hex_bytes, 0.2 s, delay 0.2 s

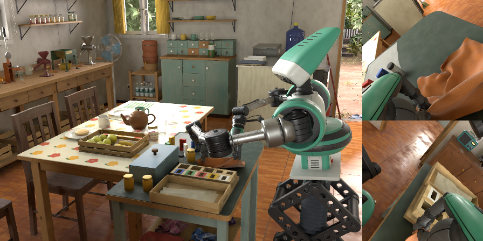R 255 697 1672, -1 100 1, -34 1 -94, 0, tips 11 44 122, 23 50 126, 6 60 123, -10 43 56, -22 42 51. L 99 738 1757, 1 100 0, -36 0 -93, 0, tips 13 -38 125, 22 -49 125, 8 -51 125, -10 -42 56, -22 -41 51. Base. Camera 1594, -1 29 96, 100 2 0

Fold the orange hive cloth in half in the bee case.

800800800800800800FFF800800800800800800800800800800800800800800800800800800800800800FFF800800800800800800800800800800800800800800800800800800
